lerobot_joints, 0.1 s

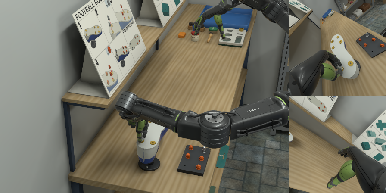R joints 102 52 -66 112 -103 99 -124, 469 -212 361, 0 0 -100, 100 0 0, 96, tips 15 -12 123, 21 106 124, 4 106 125, -13 107 122, -28 104 102. L joints 83 48 -80 58 119 -80 -75, 561 307 146, 1 0 -100, -14 99 0, 8, tips 16 -36 125, 24 -60 125, 6 -57 124, -10 -43 56, -22 -42 51. Torso joints 407. Base. Camera 21 1531 1074, 34 -80 -49, -92 -39 0
{"right_j1.pos": 101.9, "right_j2.pos": 51.9, "right_j3.pos": -66.1, "right_j4.pos": 112.0, "right_j5.pos": -102.9, "right_j6.pos": 99.0, "right_j7.pos": -124.1, "right_grip.pos": 100, "right_thumb_x.pos": 14.9, "right_thumb_y.pos": -12.0, "right_thumb_z.pos": 123.1, "right_index_x.pos": 21.1, "right_index_y.pos": 105.6, "right_index_z.pos": 124.2, "right_middle_x.pos": 3.9, "right_middle_y.pos": 106.3, "right_middle_z.pos": 125.3, "right_ring_x.pos": -12.5, "right_ring_y.pos": 106.7, "right_ring_z.pos": 121.6, "right_little_x.pos": -28.1, "right_little_y.pos": 104.4, "right_little_z.pos": 102.2, "left_j1.pos": 82.6, "left_j2.pos": 48.1, "left_j3.pos": -80.0, "left_j4.pos": 58.3, "left_j5.pos": 118.9, "left_j6.pos": -79.9, "left_j7.pos": -75.0, "left_grip.pos": 8, "left_thumb_x.pos": 16.1, "left_thumb_y.pos": -35.6, "left_thumb_z.pos": 124.5, "left_index_x.pos": 23.8, "left_index_y.pos": -59.8, "left_index_z.pos": 125.2, "left_middle_x.pos": 5.7, "left_middle_y.pos": -57.1, "left_middle_z.pos": 124.2, "left_ring_x.pos": -9.9, "left_ring_y.pos": -43.2, "left_ring_z.pos": 55.8, "left_little_x.pos": -21.9, "left_little_y.pos": -41.7, "left_little_z.pos": 50.9, "t1.pos": 407.0, "forward.pos": 0.0, "left.pos": 0.0, "turn_left.pos": 0.0}

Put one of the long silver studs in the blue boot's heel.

{"right_j1.pos": 102.0, "right_j2.pos": 52.0, "right_j3.pos": -66.0, "right_j4.pos": 112.2, "right_j5.pos": -102.8, "right_j6.pos": 99.0, "right_j7.pos": -124.0, "right_grip.pos": 100, "right_thumb_x.pos": 14.9, "right_thumb_y.pos": -12.0, "right_thumb_z.pos": 123.1, "right_index_x.pos": 21.1, "right_index_y.pos": 105.6, "right_index_z.pos": 124.3, "right_middle_x.pos": 3.9, "right_middle_y.pos": 106.3, "right_middle_z.pos": 125.3, "right_ring_x.pos": -12.6, "right_ring_y.pos": 106.7, "right_ring_z.pos": 121.6, "right_little_x.pos": -28.1, "right_little_y.pos": 104.3, "right_little_z.pos": 102.2, "left_j1.pos": 82.7, "left_j2.pos": 46.4, "left_j3.pos": -79.7, "left_j4.pos": 55.7, "left_j5.pos": 119.3, "left_j6.pos": -83.2, "left_j7.pos": -78.8, "left_grip.pos": 0, "left_thumb_x.pos": 15.0, "left_thumb_y.pos": -48.7, "left_thumb_z.pos": 119.5, "left_index_x.pos": 22.7, "left_index_y.pos": -52.3, "left_index_z.pos": 122.6, "left_middle_x.pos": 6.3, "left_middle_y.pos": -53.0, "left_middle_z.pos": 122.6, "left_ring_x.pos": -10.0, "left_ring_y.pos": -43.5, "left_ring_z.pos": 55.5, "left_little_x.pos": -21.2, "left_little_y.pos": -41.9, "left_little_z.pos": 51.6, "t1.pos": 407.0, "forward.pos": 0.0, "left.pos": -0.1, "turn_left.pos": 0.0}
